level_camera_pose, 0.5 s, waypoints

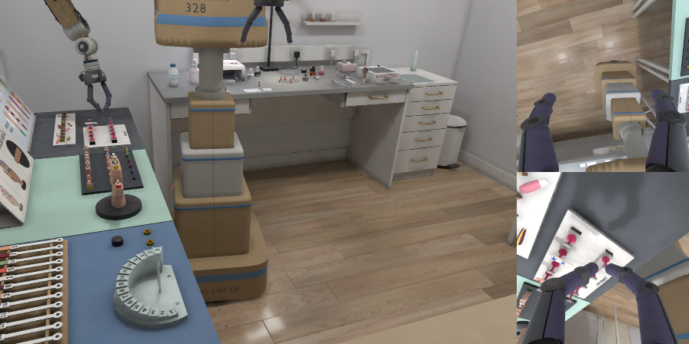R -583 560 1695, 21 97 -15, 56 1 83, 9, tips 0 -14 146, 0 11 146. L 38 225 1450, 0 100 0, -98 0 -19, 126, tips 0 75 146, 0 -74 147. Base. Camera 1412, 2 43 90, 100 -5 0
R354640674521597485556501583009t500500500i500500500 L509556612500600500402500481126t500500500i500500500 B500500500

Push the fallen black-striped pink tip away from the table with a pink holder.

R357641672531595496513500599015t500498501i500505501 L510556612500600500402500481126
